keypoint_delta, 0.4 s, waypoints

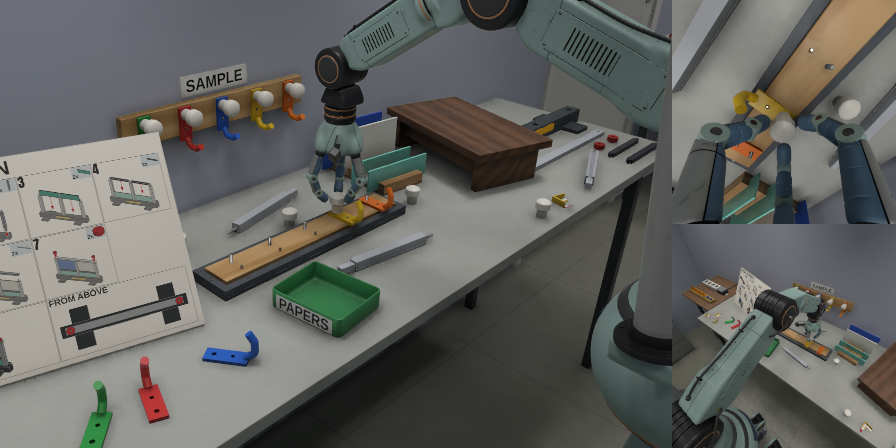R 24 587 1239, 0 100 -1, -81 1 58, 36, tips 0 -26 146, 23 14 147, -22 13 146. Base. Camera 662, 2 47 88, 100 -4 0

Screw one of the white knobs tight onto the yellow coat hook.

R499500500506500548499500452t500500500i500500500m500500500
